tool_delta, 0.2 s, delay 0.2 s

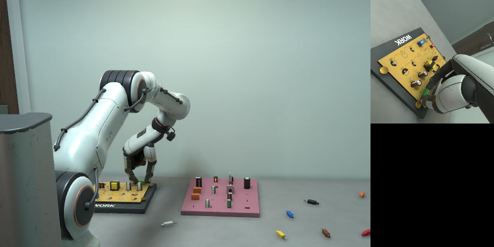R -165 534 1486, 4 97 24, -100 4 0, 3, tips 32 50 179, 31 92 180, 8 57 91, -14 53 83, -30 54 77. Base. Camera 593, -1 23 97, 100 3 0

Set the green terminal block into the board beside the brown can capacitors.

R500498501494499501497t500505499i499496499m500500500r499500500l501500500 B500500500
